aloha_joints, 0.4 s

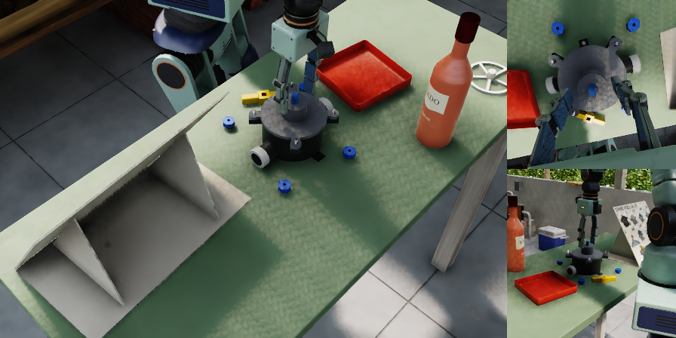R joints 61 24 17 110 -9 47 -16, 338 -330 133, 0 -1 -100, -40 -92 1, 71. Torso joints 431. Camera 590 -1219 992, -23 60 -77, 93 36 0
[1.057, 0.410, 0.289, 1.926, -0.162, 0.818, -0.274, 0.51, 0.431]

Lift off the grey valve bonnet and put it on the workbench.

[1.048, 0.447, 0.276, 1.949, -0.178, 0.758, -0.262, 0.51, 0.431]
